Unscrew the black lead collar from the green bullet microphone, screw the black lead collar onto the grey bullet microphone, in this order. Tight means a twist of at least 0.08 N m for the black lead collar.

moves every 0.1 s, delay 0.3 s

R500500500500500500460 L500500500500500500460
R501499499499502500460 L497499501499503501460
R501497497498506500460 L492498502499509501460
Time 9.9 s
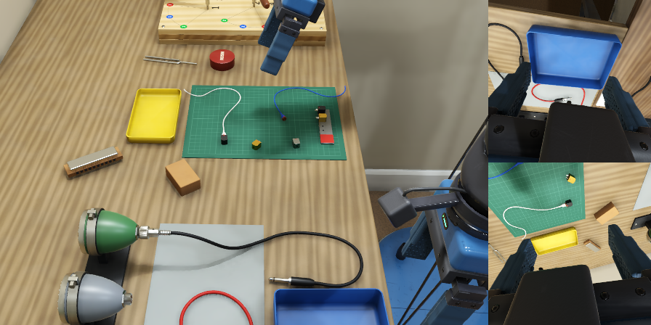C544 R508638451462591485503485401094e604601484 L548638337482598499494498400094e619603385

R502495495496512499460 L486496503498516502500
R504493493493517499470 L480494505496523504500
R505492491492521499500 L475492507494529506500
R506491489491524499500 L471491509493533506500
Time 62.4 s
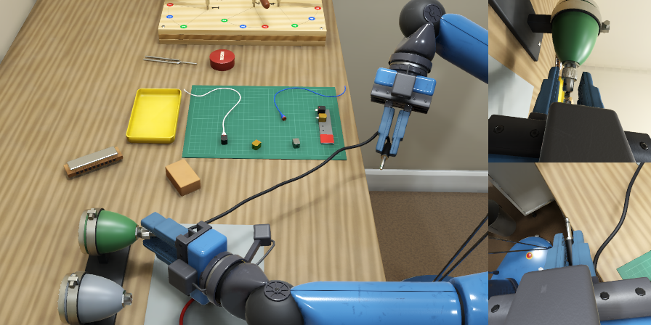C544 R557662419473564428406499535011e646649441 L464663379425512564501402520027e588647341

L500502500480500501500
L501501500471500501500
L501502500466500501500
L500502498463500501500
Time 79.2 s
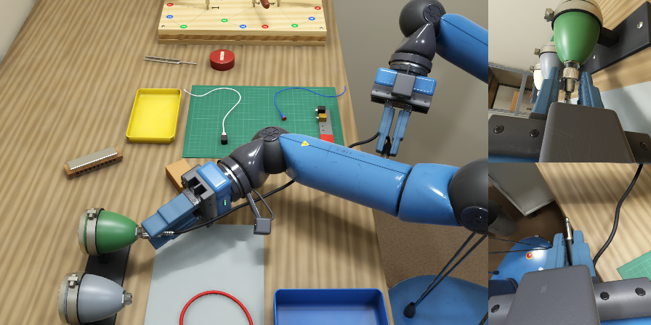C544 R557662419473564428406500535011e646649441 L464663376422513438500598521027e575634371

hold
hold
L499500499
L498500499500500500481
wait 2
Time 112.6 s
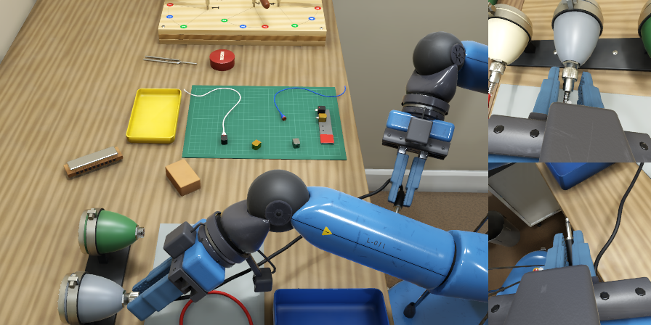C544 R557662391473564428406500535011e644649458 L464665350423563488500518598027e586646346

L500499503549500499500
L500500503548500499500
L500499503547500499500
L500498501545500500500
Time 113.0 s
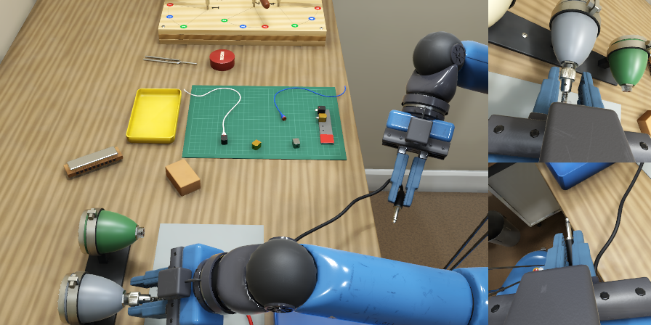C544 R557662391473564428406500535011e644649458 L464664352424554535500446584027e587646338

L500497500538500500500
L501498500528500500500
L501498500515500500500
L500499500
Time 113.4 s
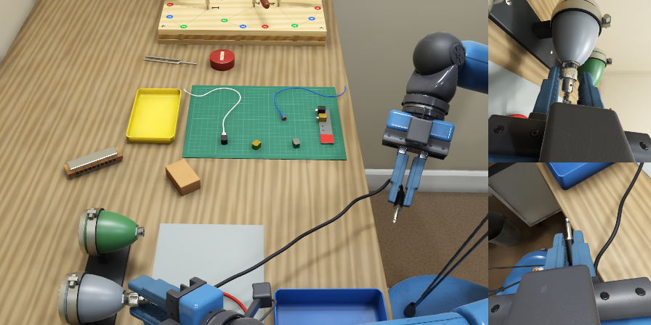C544 R557662391473564428406500535011e644649458 L463663352424521561500406533027e586646333

hold
hold
L500499500500500500481
hold
hold
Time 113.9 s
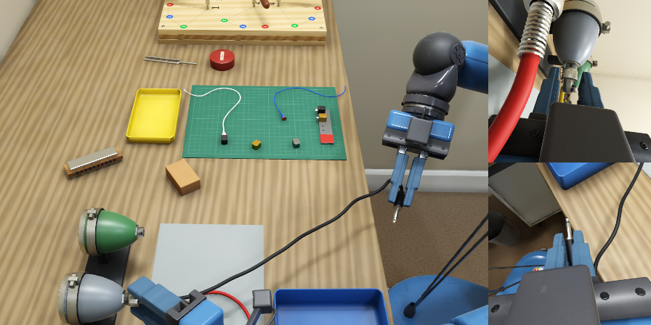C544 R557662391473564428406500535011e644649458 L464663352423513563500402520027e586645333

hold
hold
hold
L501499501497500500500
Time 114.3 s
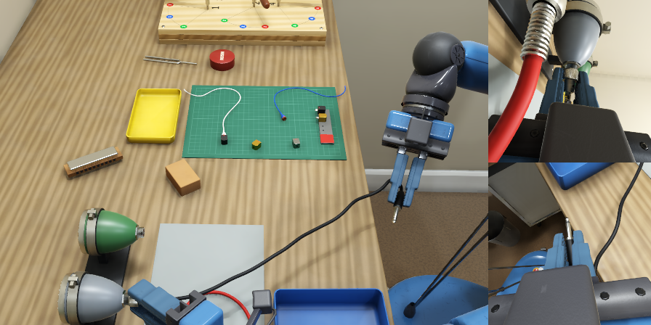C544 R557662391473564428406500535011e644649458 L463663352423513563500402520018e586645333

L501500501487500500500
L501501501476501501500
L501502501465501501500
L501502500458501501500
L501502500455501501500
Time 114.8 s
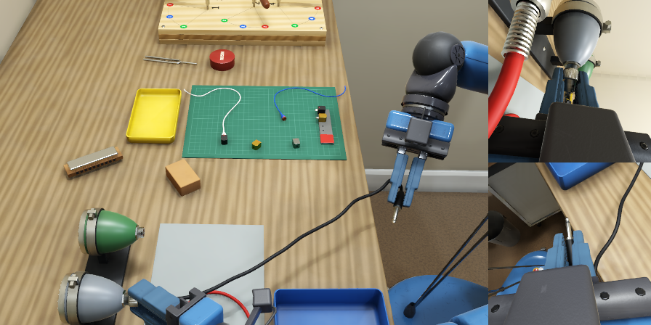C544 R557662391473564428406500535011e644649458 L463663352423522560500406534018e587646334

L500501499453501501500
L500501499452501501500
L500500498451501501500
L500500498451501501500
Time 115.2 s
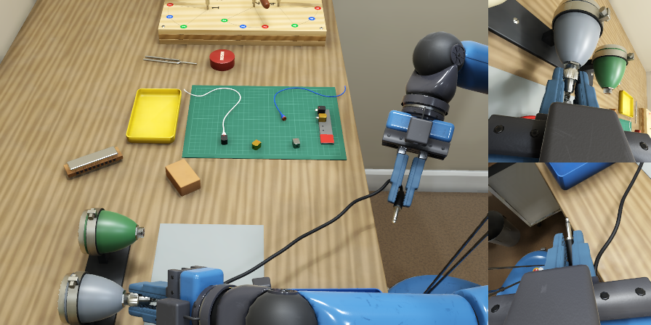C544 R557662391473564428406500535011e644649458 L463664351424555534499446584018e587646339

L500499498451501500500
L500498498450501500500
L500498498450501500500
L500497498451502500500
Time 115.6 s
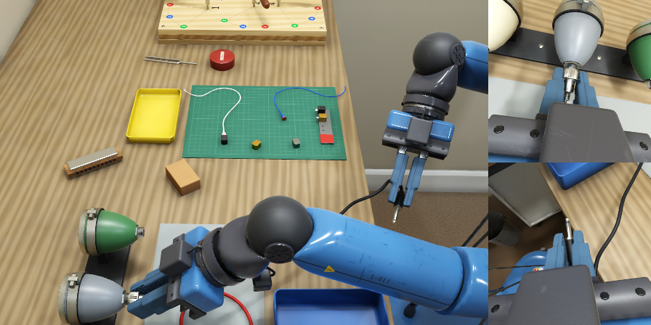C544 R557662391473564428406500535011e644649458 L463665350423563487499519598018e585645348

L500497499451501500500
L500496500458501500500
L500497501468501499510
L500497501481501499509
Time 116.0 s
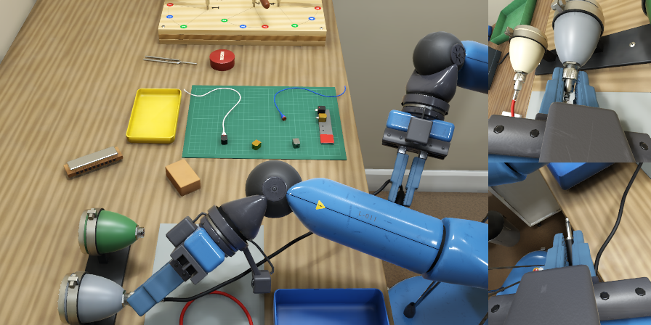C544 R557662391473564428406500535011e644649458 L463664348424537447499582558018e584644355

hold
hold
hold
hold
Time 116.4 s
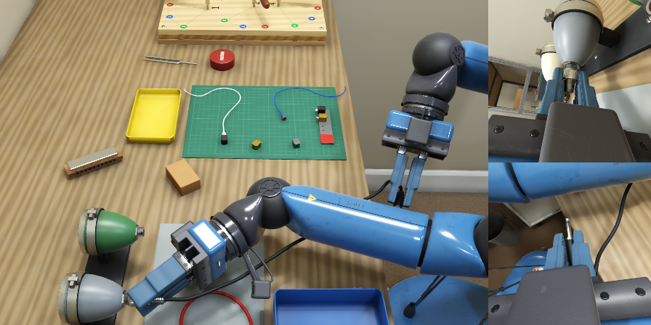C544 R557662391473564428406500535011e644649458 L463663348423513437500598520018e582642357

L501502500
L501502499509500500500
L500502500521500500500
L500502500534500499500
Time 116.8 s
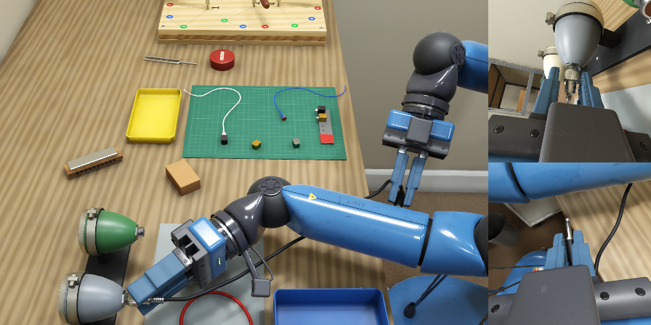C544 R557662391473564428406500535011e644649458 L463663349423513437500598520027e582643357

L501503501545500499500
L501502503549500499500
L500502504550500499500
L500502504550500499500
